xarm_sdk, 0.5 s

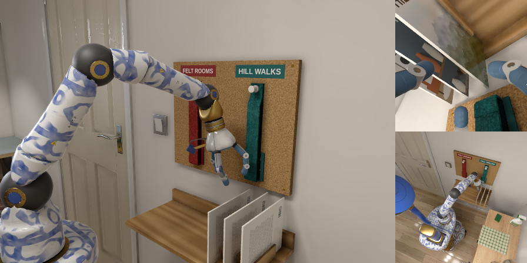R 539 -259 235, 17 -25 -95, 95 28 9, 68, tips 0 -42 147, 36 21 147, -36 21 147. Base. Camera -174 -738 554, 74 64 -21, 65 -76 0
arm.set_servo_cartesian([539.4, -258.8, 235.4, 174.5, 16.8, 104.9])
arm.set_gripper_position(406)
arm.move_thumb(0.0, -42.0, 146.9)
arm.move_index(36.2, 21.0, 146.6)
arm.move_middle(-36.2, 21.1, 146.6)
base.move(0.0, 0.0, 0.0)

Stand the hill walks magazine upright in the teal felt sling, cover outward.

arm.set_servo_cartesian([521.1, -272.0, 206.6, 185.8, 9.9, 118.5])
arm.move_thumb(0.0, -41.3, 146.9)
arm.move_index(35.6, 20.5, 146.5)
arm.move_middle(-35.4, 20.4, 146.5)
base.move(0.1, 0.0, 0.0)
